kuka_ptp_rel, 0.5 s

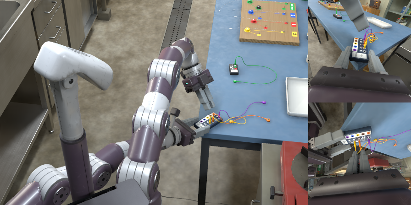R joints 43 60 -6 60 148 -92 -48, 322 -591 80, -62 -14 -77, 20 -98 1, 9. L joints -69 78 25 11 137 14 40, 305 -549 17, 19 -95 -23, -98 -20 0, 50. Torso joints 608. Camera -773 171 1216, 68 -34 -65, -46 -89 -2

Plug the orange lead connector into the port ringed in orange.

R: PTP_REL {A1 1.01, A2 -0.10, A3 0.81, A4 1.18, A5 -0.52, A6 2.23, A7 0.04}
R: GRIP(9.4)
L: PTP_REL {A1 0.01, A2 0.57, A3 -3.43, A4 3.64, A5 -2.24, A6 -0.78, A7 1.87}
L: GRIP(39.4)
